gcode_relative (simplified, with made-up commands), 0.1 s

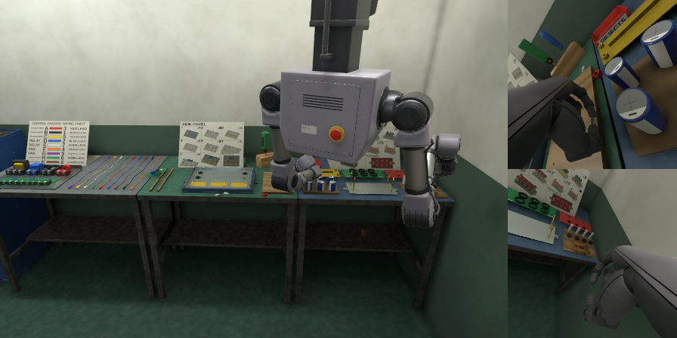R 460 -310 1007, 0 0 -100, 100 -1 0, 6, tips 15 32 108, 22 62 110, 5 43 75, -11 40 66, -27 37 60. L 465 349 808, -7 20 -98, -73 -67 -8, 4, tips 15 -31 108, 22 -57 110, 5 -45 65, -12 -42 58, -27 -39 53. Base. Camera -968 -353 1599, 76 51 -40, 55 -83 -1

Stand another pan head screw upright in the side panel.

T1 G91 G1 X0.0 Y0.0 Z0.0 A0.0 B0.0 C0.0 S6.0
T2 G91 G1 X0.0 Y0.0 Z0.0 A0.0 B0.0 C0.0 S0.0
T2 M100 (ring) -0.2 -0.6 2.1
